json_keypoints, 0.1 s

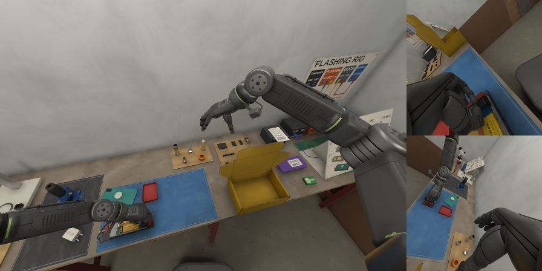R 508 -57 1143, 0 0 -100, 17 99 0, 81, tips 13 -10 103, 18 89 104, 3 90 105, -11 90 102, -24 88 86. L 320 243 797, -1 0 -100, -27 96 0, 1, tips 14 -28 91, 16 -46 92, 5 -37 62, -9 -34 55, -18 -33 50. Base. Camera 134 0 1506, 69 -1 -72, -2 -100 0
{"right": {"points": [507.4, -56.4, 1263.3, 499.1, -106.1, 1143.3, 516.1, -7.0, 1143.2], "thumb": [12.6, -10.4, 103.3], "index": [17.7, 89.1, 104.2], "middle": [3.3, 89.7, 105.3], "ring": [-10.5, 90.0, 102.2], "little": [-23.6, 87.9, 85.7]}, "left": {"points": [322.0, 242.8, 916.6, 317.6, 253.0, 796.6, 323.2, 232.7, 796.5], "thumb": [14.3, -27.9, 90.6], "index": [15.7, -46.2, 92.4], "middle": [5.2, -36.9, 62.3], "ring": [-8.5, -34.1, 55.1], "little": [-18.3, -32.6, 49.9]}, "base": [0.0, 0.0, 0.000]}

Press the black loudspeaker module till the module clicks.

{"right": {"points": [507.7, -56.4, 1263.0, 499.5, -106.1, 1143.0, 516.6, -6.9, 1143.1], "thumb": [12.5, -10.3, 103.3], "index": [17.8, 89.0, 104.3], "middle": [3.3, 89.6, 105.3], "ring": [-10.6, 89.9, 102.2], "little": [-23.7, 87.8, 85.8]}, "left": {"points": [321.1, 242.9, 911.8, 317.7, 252.2, 791.8, 323.0, 232.8, 791.9], "thumb": [14.3, -31.9, 90.6], "index": [15.4, -41.9, 91.3], "middle": [5.2, -37.0, 62.0], "little": [-18.1, -32.7, 50.0]}}
